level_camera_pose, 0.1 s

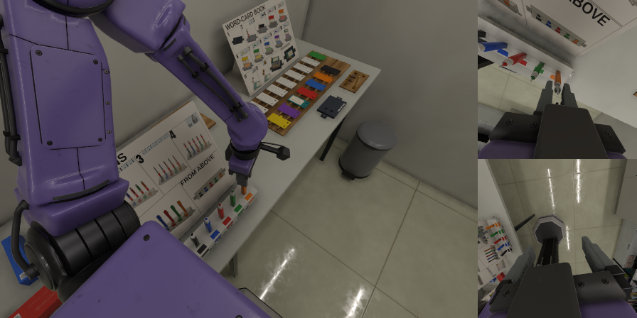R 346 256 83, 0 100 0, 81 0 -59, 94. L 15 541 330, 0 100 0, 36 0 93, 21. Base. Head 36 54. Camera 672, 0 81 59, 100 0 0
R586564271500600500581500441094 L504635332500600500536500593021 B500500500 E500500

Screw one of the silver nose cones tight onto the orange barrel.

L504635333500600500547500588021 E499500
